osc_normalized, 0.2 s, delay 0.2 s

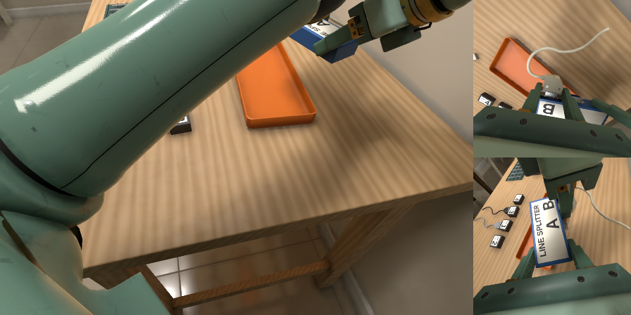R 645 239 140, 8 71 -70, 99 -16 -5, 60. L 699 323 147, -1 8 -100, -16 -98 -7, 39. Camera 233 55 341, 45 46 -76, 71 -70 0

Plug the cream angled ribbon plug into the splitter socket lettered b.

[0.000, 0.000, 0.000, 0.000, 0.000, 0.000, 0.10, 0.000, 0.000, 0.000, 0.000, 0.000, 0.000, 1.00]
